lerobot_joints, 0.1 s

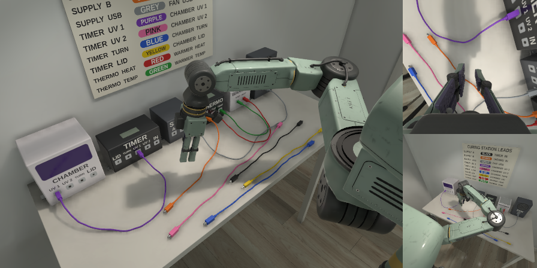R joints 58 96 -80 121 101 -84 -4, 654 67 93, 8 19 -98, 92 -38 0, 22. Torso joints 592. Base. Camera 156 394 647, 61 -48 -63, -63 -77 -3
{"j1.pos": 58.0, "j2.pos": 95.9, "j3.pos": -80.1, "j4.pos": 120.8, "j5.pos": 100.7, "j6.pos": -83.7, "j7.pos": -3.5, "grip.pos": 18, "t1.pos": 591.7, "forward.pos": 0.0, "left.pos": 0.0, "turn_left.pos": 0.0}

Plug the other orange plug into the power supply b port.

{"j1.pos": 52.7, "j2.pos": 94.8, "j3.pos": -79.9, "j4.pos": 122.5, "j5.pos": 101.7, "j6.pos": -84.3, "j7.pos": -11.1, "grip.pos": 18, "t1.pos": 591.7, "forward.pos": -0.1, "left.pos": 0.0, "turn_left.pos": 0.0}
